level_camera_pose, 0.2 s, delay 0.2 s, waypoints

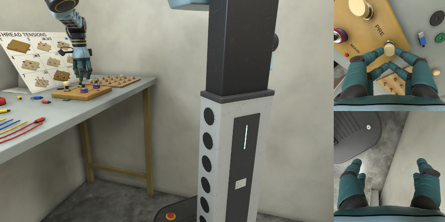R 356 548 1037, -8 98 20, 1 -20 98, 112, tips 19 -66 131, 19 66 131, -19 66 131, -19 -66 131. L -379 171 1020, 0 100 0, -62 0 79, 19, tips 18 17 131, 19 -18 131, -19 -6 127, -19 6 127. Base. Camera 1076, 0 31 95, 100 1 0
R589637509492598520501480598112t500500500i500500500m500500500r500500500 L405543505500600500438500579019t500500500i500500500m500500500r500500500 B500500500

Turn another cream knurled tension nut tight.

R589637509491598520501480598112 L406543504500600500465500594005t500490497i500516493m500505498r500495498
